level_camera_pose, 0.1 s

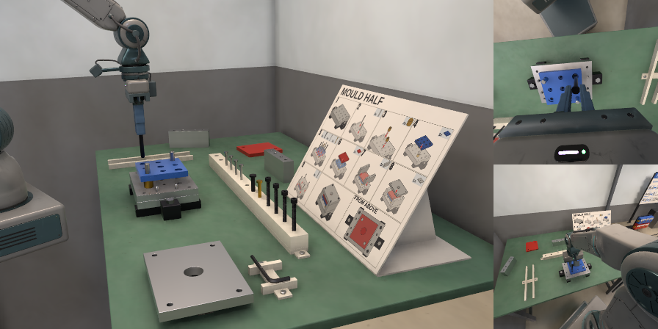R -266 239 1120, 0 100 0, -32 0 95, 16. Base. Camera 1263, -1 29 96, 100 3 0
R434560530500600500468500595016 B500500500

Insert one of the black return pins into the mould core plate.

R434562530500600500468500595000
